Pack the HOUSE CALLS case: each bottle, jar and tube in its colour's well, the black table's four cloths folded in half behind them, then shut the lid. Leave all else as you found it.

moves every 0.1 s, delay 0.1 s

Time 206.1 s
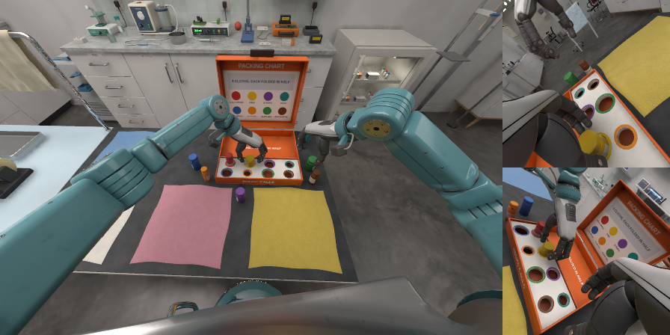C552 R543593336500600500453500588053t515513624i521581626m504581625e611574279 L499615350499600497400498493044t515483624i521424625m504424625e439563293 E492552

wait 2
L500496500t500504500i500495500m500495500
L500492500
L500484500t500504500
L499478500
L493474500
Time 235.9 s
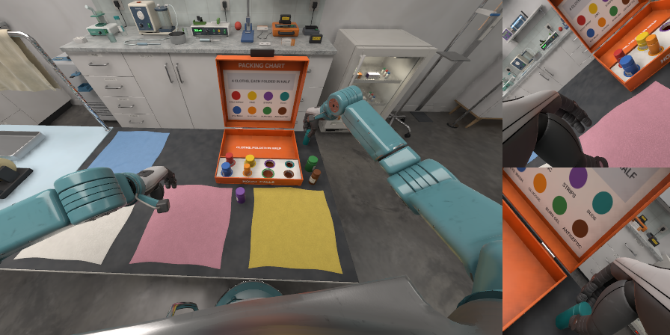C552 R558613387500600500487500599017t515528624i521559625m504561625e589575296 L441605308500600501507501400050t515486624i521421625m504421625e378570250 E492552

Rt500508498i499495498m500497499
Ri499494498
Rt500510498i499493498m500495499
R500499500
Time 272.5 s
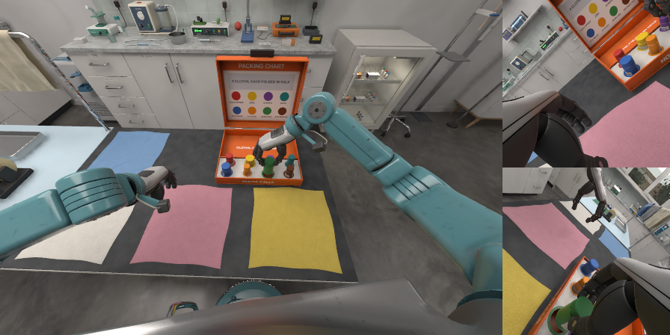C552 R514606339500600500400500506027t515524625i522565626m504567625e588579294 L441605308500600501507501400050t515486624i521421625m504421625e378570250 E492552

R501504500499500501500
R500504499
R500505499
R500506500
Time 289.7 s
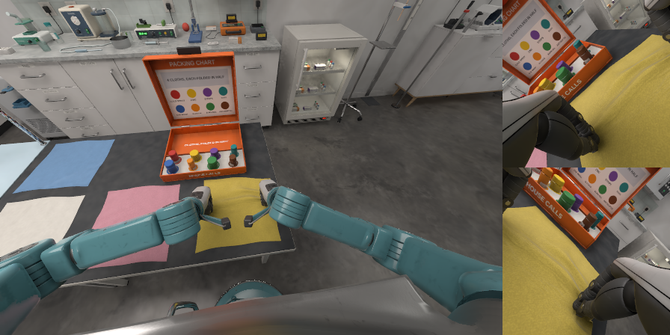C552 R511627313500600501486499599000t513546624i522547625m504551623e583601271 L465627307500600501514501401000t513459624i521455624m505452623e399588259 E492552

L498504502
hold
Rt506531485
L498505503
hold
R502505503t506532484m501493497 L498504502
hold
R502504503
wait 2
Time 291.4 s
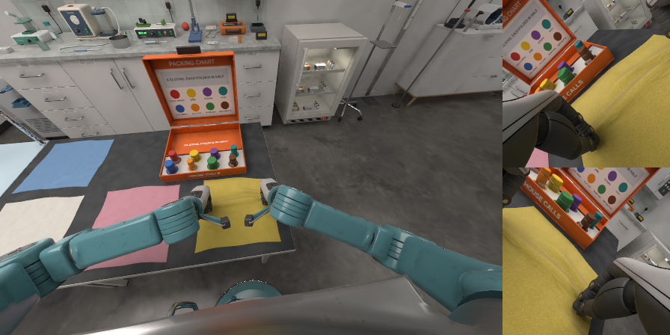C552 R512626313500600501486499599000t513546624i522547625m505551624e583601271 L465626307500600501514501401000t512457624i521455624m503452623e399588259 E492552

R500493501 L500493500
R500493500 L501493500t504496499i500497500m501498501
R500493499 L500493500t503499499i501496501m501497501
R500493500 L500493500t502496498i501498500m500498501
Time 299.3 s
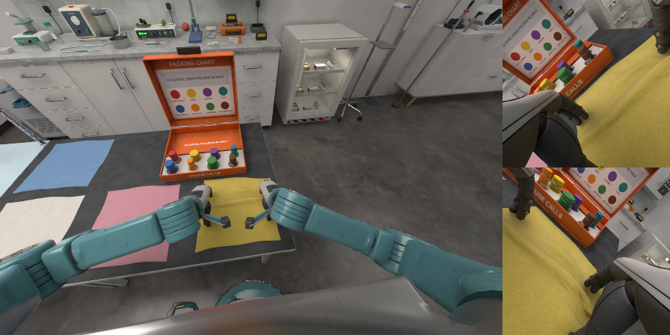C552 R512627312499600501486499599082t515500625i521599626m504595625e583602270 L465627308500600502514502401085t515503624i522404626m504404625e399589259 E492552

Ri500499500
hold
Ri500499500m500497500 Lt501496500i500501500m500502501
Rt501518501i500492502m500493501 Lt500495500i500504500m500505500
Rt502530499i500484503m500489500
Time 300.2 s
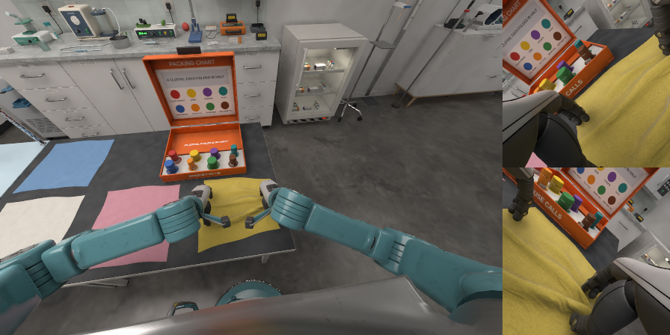C552 R512627312499600502486498599036t516533622i521586629m504582625e583602269 L465627308500600502514502401079t515501624i521410625m504404625e399589258 E492552

Rt499496501i500492497m500494500 L499505500500500501500t502467498i499517500m500513500
Ri500495498m500495500 Lt502467498i499517499m500513500
R500504499t499494503m500495501 L499505501t502473498m500511500
R500505499t500495502i500497500m500497501 L499504502t501482498i500507499m500508500
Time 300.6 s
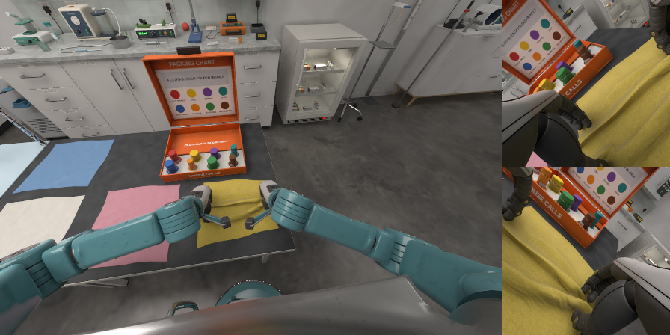C552 R512627312499600502486498599030t516533622i521580625m504574624e584602269 L465627308500600501514501401051t515486624i520425625m504415625e399589259 E492552

R500505499 Lt501488499m500508500
Ri500499500m500497500 L499503501t501495499i501501500
Rt500496501m500498500 Lt500499500m500506500
Rt499495501 L499504500t500501500
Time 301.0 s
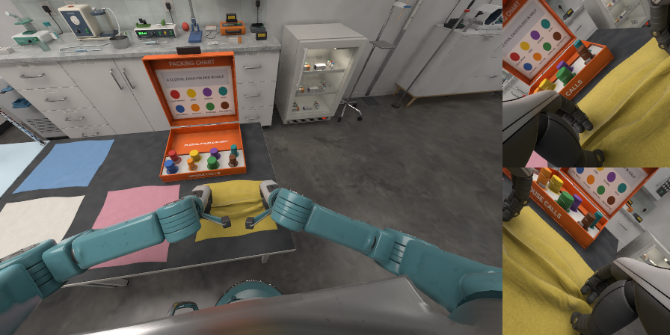C552 R512627312499600502486498599029t516531623i521578625m504573625e584602269 L464627308499600502514502401035t516476623i521430624m504421625e399589259 E492552

R500505498i500501500 Li500499501
R500504498 Lt500501501
Rt500495501 L500505499t500502500i500499500m500502500
R500505498 Lt500502501
Rt500495501 Li500499500m500502500
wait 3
Rt500494501m500499500 Li500499500m500501500
Rt499489502i500502501m500503501 L499505499t500506500i500496500m500498500
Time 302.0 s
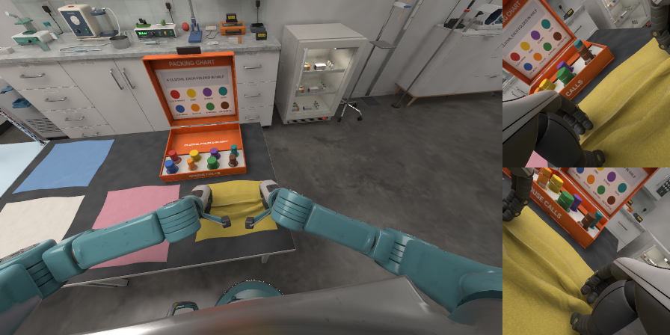C552 R512627312499600502486498599030t516531623i521578625m504573625e584602269 L465627308499600502514502401035t515476624i521428625m504424625e399589259 E492552

Rt499484502i500503501m500507501 Lt500510500i500492500m500495500
Rt500482501i500503500m500509500 Lt500511500i500492500m500494500
Rt500481501i500503499m500509500 L500504499t500512501i500492500
R500505499t500481501i500504500m500507501 Lt500513502m500495501
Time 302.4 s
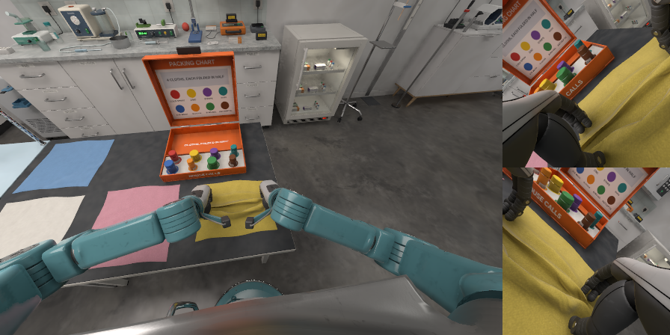C552 R512627312499600502486498599039t515524623i521579625m504578625e584602269 L464627308499600502514502401042t515479623i521422625m504421625e399589259 E492552

R500504498t500481501i500503500m500505501 Lt500514501i500495500m500496501
Rt500481501i500501500 Lt500515501i500499500
Rt500482500i500499500 Lt500516501i500501501m500497501
Rt500484500m500503500 Lt500515500
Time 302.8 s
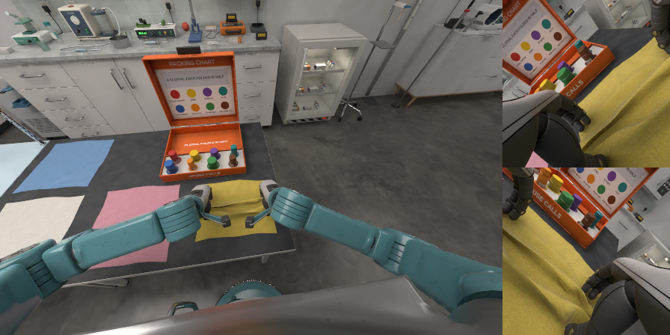C552 R512627312499600501487499599052t515515624i521582625m504582625e583602269 L464627308499600502514502401050t515483624i521417625m504418625e399589259 E492552

Rt500485500 Lt500515500
Rt500490500 Lt500514500i500501500m500499500
Rt500502500i500497500m500498500
Rt500510500i500493500m500495500 Lt500501500m500501499
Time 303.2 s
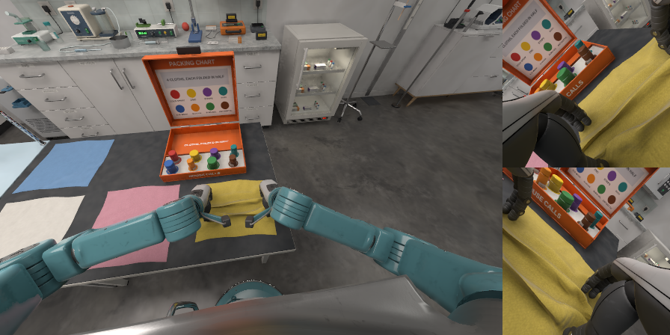C552 R512627312499600501487499599057t515511624i521581625m504584625e583602269 L464627308499600502514502401056t515489624i521418626m504418626e399589259 E492552

Rt500514499i500491499m500493499 Lt500494500i500503500m500502500
Rt501512499 Lt500490499i500505499m500504499
Rt501508500m500495500
Ri500499500 L499505500t501494500m500503500
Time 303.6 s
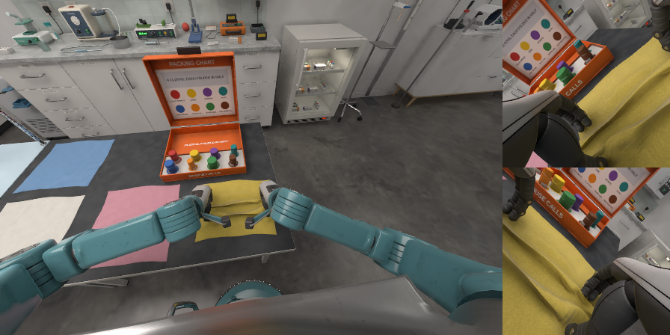C552 R512627312499600500486500599044t515516624i521573625m504577624e583602270 L465627308499600501514501401049t515485624i521422625m504420625e399589259 E492552

Rt500504500i500500501 Lt501496500m500502500
Rm500498500 Lt501497500
Ri500501500
Rt500504500 Lt500498500i500499500
Rt500503500
Lt500498500
hold
Lt500499500
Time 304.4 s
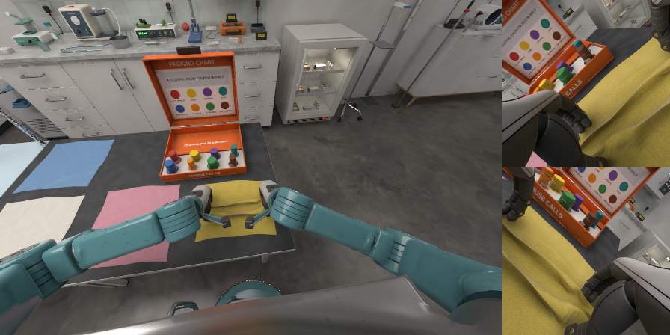C552 R512627312499600500486500599044t515515624i521573625m504575625e583602270 L465627308500600501514501401048t515485624i521423625m504422625e399589259 E492552

R501504501500500499500t500503500 L499505501500500500500
hold
R500504501500500500500 Li500499501m500500501
hold
hold
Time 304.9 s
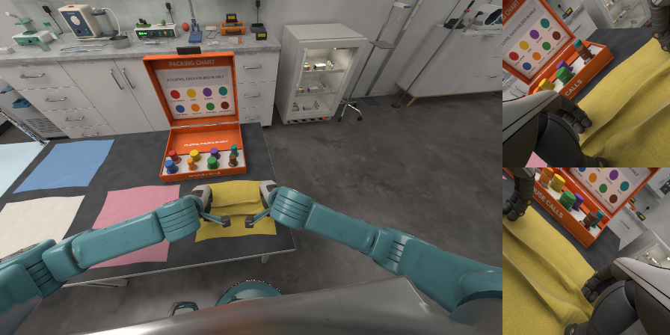C552 R512627312499600500486500599044t515515625i521573625m504575625e583602270 L465627308500600501514501401048t515486624i521423625m504422625e399589259 E492552

hold
Rt501509499i500497500m500498500 Lt501492500i500502500m500502500
Rt501519497i500491499m500494499 L499504500t501481497i500509498m500506499
Rt502530493i499484496m500491498 Lt502470494i499517497m500509498
R501504501t503532491i499483495m500489497 Lt503467491i499519495m500511497
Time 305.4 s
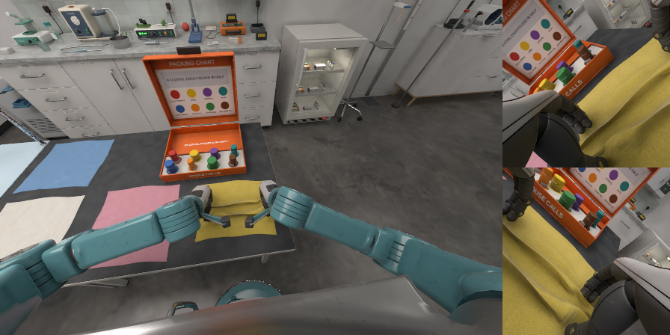C552 R512627312499600500486500599039t515518624i521570625m504574625e583602270 L465627308500600501514501401044t515483624i521425625m504423625e399589259 E492552

Rt503525492i500486496m500490498 Lt502477493i500515496m500512498
Rt501513496i500490498m500491499 Li500510497m500512498
R500503499t501511496i500490497m500493499 L500503499t501491497i500509498m500509499
Rt501513495i499488496m500493499 Lt501490496i499511497m500507499
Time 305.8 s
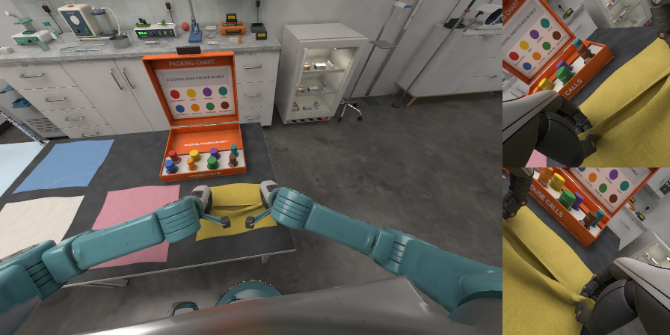C552 R512628312499600500486500599002t517543619i521558622m504563623e583602269 L464628308500600501514501401001t517455618i521441622m504436622e399589258 E492552

Rt501514494i499486495m501492498 L500504500t501489495i500512496m500506499
Rt501515494 Lt501487495i500514496m500506499
R500505499i500485495m501491498 Lm500506499
Rt502516493i500484494 Lt501486494i499515495m500506499
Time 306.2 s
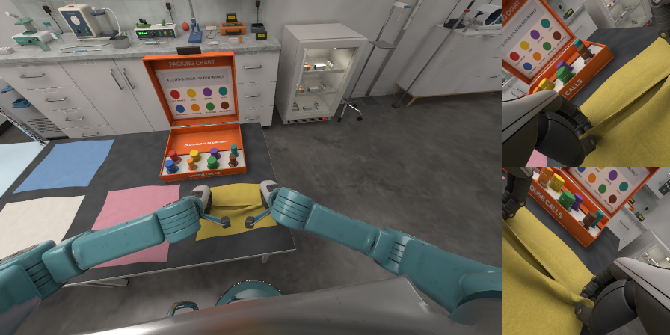C552 R512628312499600501486499599001t517543620i520558623m504560623e583602269 L464628308500600502514502401000t517455619i521441623m504441623e399589258 E492552

Rt501517493m500491498 Lt501484493i499516494m500507498
Rt501518492i499484494m500491497 Lt501483493
Rt501519492 Li499516494
R500505499i498483493m500490496 Lt501482492i499517493m501506497
R500504499 L500504500
R499502500t501520491i497483493 L500502500t501482492
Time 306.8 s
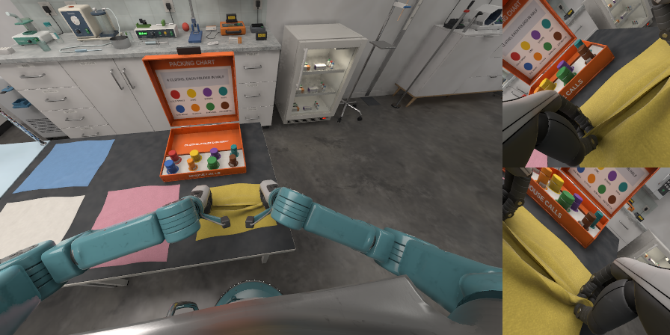C552 R512627312499600501486499599000t517542621i523556624m504559624e583602270 L464627308500600502514502401000t518455620i521442624m504444623e399589258 E492552

R499499500 L501498500
R500494501i498482492m501490496 L501494500m500507498
R500489501t502521490 L500489501499500500500t500481491i497519492m500507497
R499486501t501522490i497482492m500490496 L500485501m500508497
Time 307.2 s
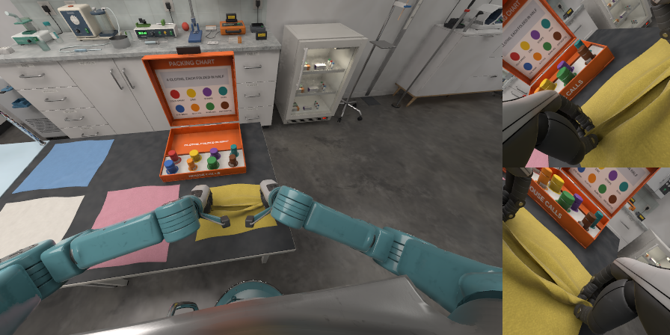C552 R512626312499600500486500599000t517542621i523556625m504558624e583602270 L464626308500600501514501401000t519455621i523441625m504444624e399589258 E492552

R499485502 L500484501
R499484503m500489495 L500485501i498520492
R499485502499500499500t502523489i497482492m501489495 L500485501t501480491
R500486501i498481491 L501485501i500521491
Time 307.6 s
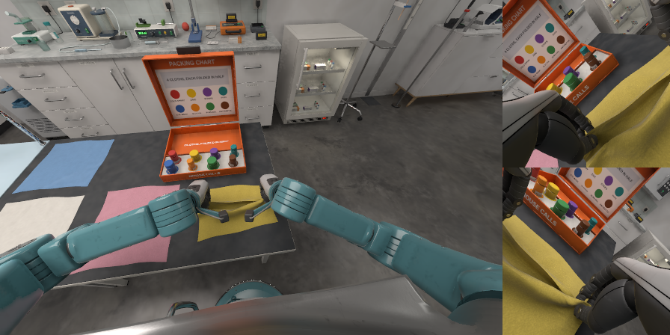C552 R512620313499600500486500599000t516542622i522556625m503557625e581601273 L464620308500600500514501401000t518455621i520441625m504446624e399587261 E492552

R500485502 L501485500499500500500t501480490m500506497
R500485502i496482492 L500485501t500480490i500522491
R499485502t504524489i503481492 L499485501m501506498
R500485502 L499485501t500480490e500493508
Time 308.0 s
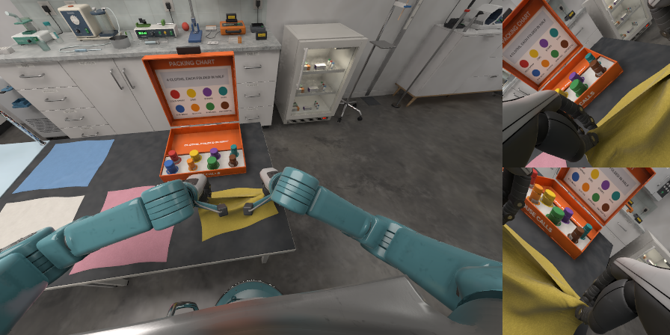C552 R511613313500600499486501599000t514541622i516556625m504556625e578600276 L465613308500600500514500401000t519453621i527443625m504448623e400586264 E492552

R500485502 L500485500e500492509
R500485502i503480491e498491514 L500485500m500506497
R499485502e506480525 L500485501
R499485502m501490496e512469534 L500485501
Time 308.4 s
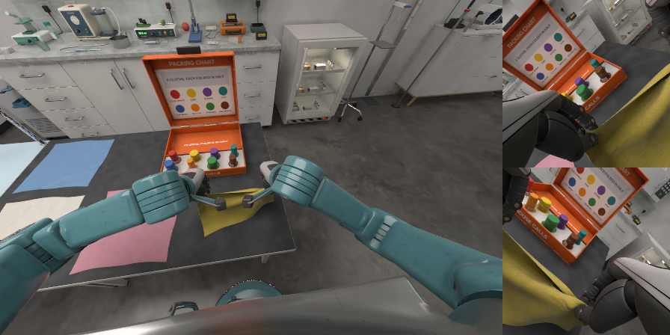C552 R511607314500600499486501599000t515541622i519556625m504556625e576598280 L464607308500600500514500401000t519453621i527444625m505448623e401583267 E492552

R500485502t501526488i496481491e512466533 L500485501499500500500t500479489m500507497
R500486502e509470526 L500486501e500489510
R500488501m500489495e505477518 L500488500e497487509
R500491501i499480490e503484512 L499491500e497489507
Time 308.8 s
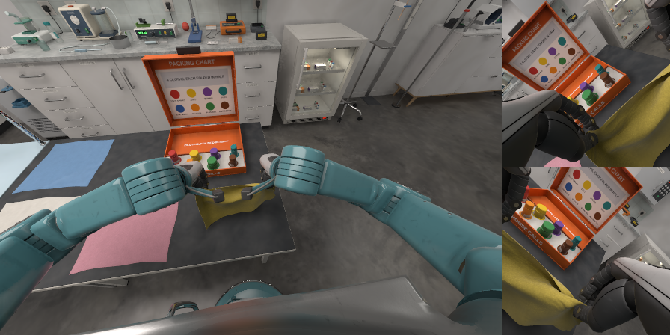C552 R511601315500600500486501599000t516541623i521555625m505555625e580585293 L464600309500600499514499401000t519453621i527444625m504449623e402580271 E492552

R500494501t503526487i500479490e501490507 L500494500e497491505
Re501495504 L500497501e497492504
R500499500
hold
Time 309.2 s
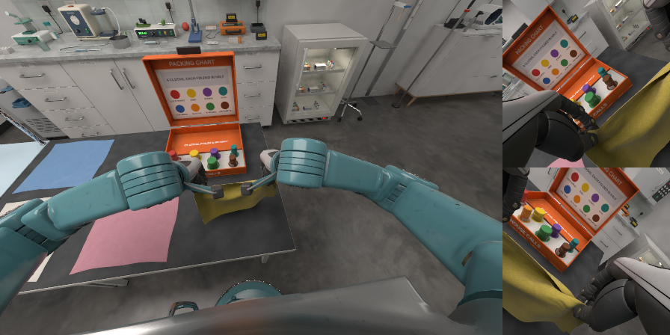C552 R511598315500600499486501599000t516541623i521555625m504555625e581580297 L464598309500600499514499401000t519453621i527444625m504449624e401576273 E492552

hold
hold
B501502500
B506512500
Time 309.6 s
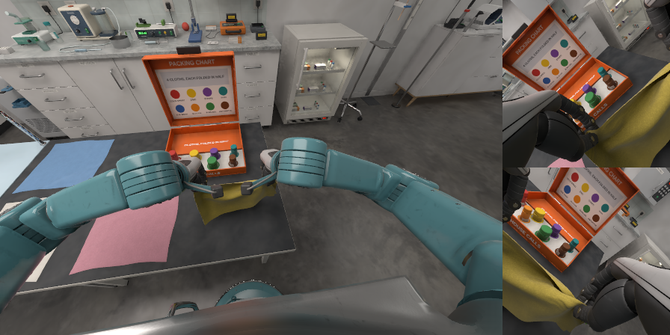C552 R511598315500600499486501599000t516541623i521555625m504555625e581580297 L464598309500600499514499401000t519453621i527444625m504449624e400575273 E492552

B513526500
B519539500
B522545500
B521545500
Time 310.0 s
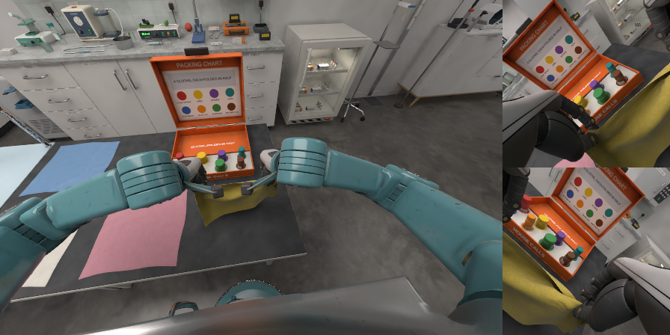C552 R511598315500600499486501599000t516541623i521555625m504555625e580580297 L464598309499600499514499401000t519453621i527444625m504449624e400575273 E492552

B518539500
B513527500
B506511500
L503499499
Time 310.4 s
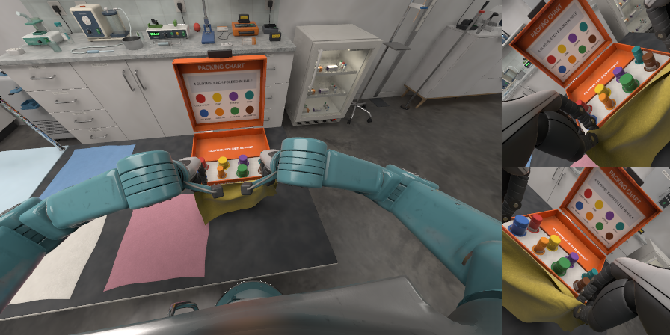C552 R511598315501600499486501599000t516541623i521555625m504555625e582580297 L465598309500600499514499401000t519453621i527444625m504449624e401575273 E492552

hold
hold
hold
hold
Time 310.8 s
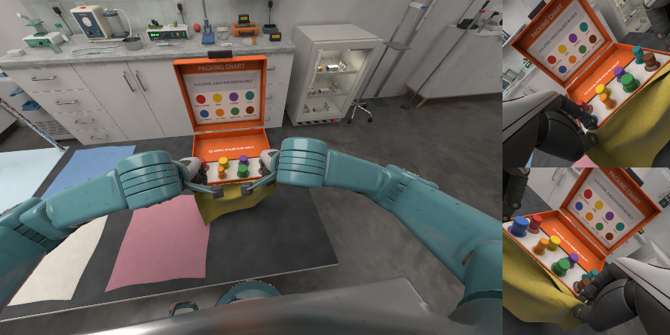C552 R511598315500600499486501599000t516541623i521555625m504555625e581580297 L464598309500600499514499401000t519453621i527444625m504449624e400575273 E492552

hold
R500497502 L500497502
R499493505 L499494505e498490505
R499487509e499488509 L499488509e496481509
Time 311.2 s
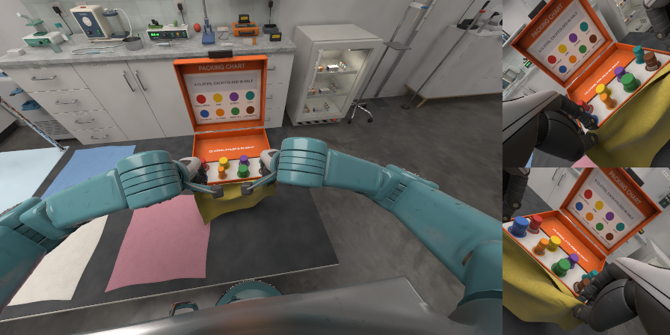C552 R511597316500600499486501599000t516541623i521555625m504555625e581580297 L464597309500600499514499401000t519453621i527444625m504449624e401575274 E492552

R498481513e499482513 L498481512e495474512
R498474518e498475516 L497474517e494467514
R497469522501500500500e500467518 L497469522501500500500e494461514
R497470525e503462517 L496470526e494459512
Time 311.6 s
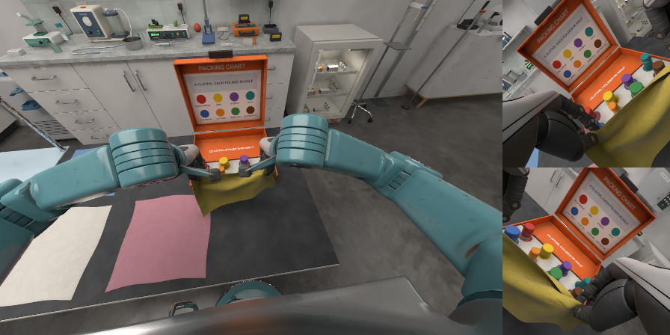C552 R510590321500600499486501599000t516541623i521555625m504555625e580573302 L464590314500600499514499401000t519453621i527444625m504449624e399565279 E492552

R497475528e505462514 L496475528e494461508
R496484533e506466510 L495485533e496470505
R495493538e504471507 L494492538e501484504
R494498541e500482505 L494497541e504494504
